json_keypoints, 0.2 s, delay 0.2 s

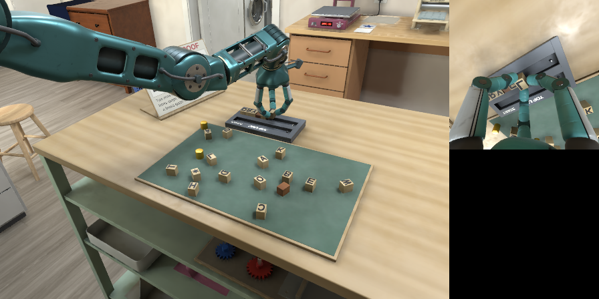R 708 -131 54, 10 -2 -100, -88 -48 -8, 21, tips 0 -22 152, 13 7 150, -18 10 153. Base. Camera -90 -481 494, 69 46 -55, 52 -85 -6
{"arm": {"points": [696.1, -129.1, 173.9, 725.7, -121.2, 56.0, 689.4, -140.9, 52.9], "thumb": [0.0, -21.7, 151.7], "index": [12.5, 7.2, 149.8], "middle": [-18.0, 10.4, 152.5]}, "base": [0.0, 0.0, 0.000]}

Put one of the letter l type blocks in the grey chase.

{"arm": {"points": [695.8, -129.3, 163.5, 718.9, -124.9, 45.0, 695.3, -137.7, 43.0], "thumb": [0.0, -17.8, 150.2], "index": [12.7, 7.4, 149.6], "middle": [-14.0, 5.4, 150.5]}}
